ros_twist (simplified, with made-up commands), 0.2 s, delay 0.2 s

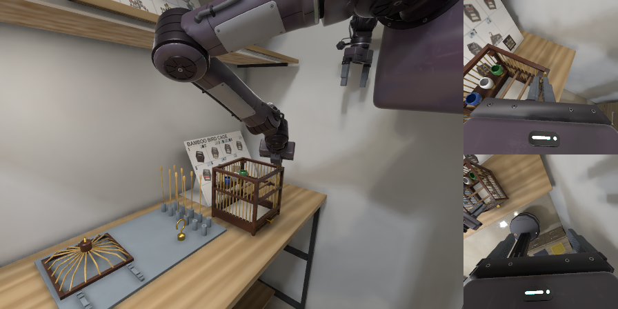R 439 -314 528, 0 0 -100, 0 -100 0, 110. L 491 -14 241, 51 -55 -66, -73 -68 0, 7. Base. Camera -111 544 487, 83 -50 -27, -51 -86 4

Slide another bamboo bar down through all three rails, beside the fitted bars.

right_twist: {linear: {x: 0.000, y: 0.000, z: 0.000}, angular: {x: 0.00, y: 0.00, z: 0.00}}
right_gripper: {position: 0.110}
left_twist: {linear: {x: 0.000, y: -0.002, z: -0.005}, angular: {x: 0.00, y: 0.00, z: 0.00}}
left_gripper: {position: 0.004}
cmd_vel: {linear: {x: 0.000, y: 0.000}, angular: {z: 0.00}}
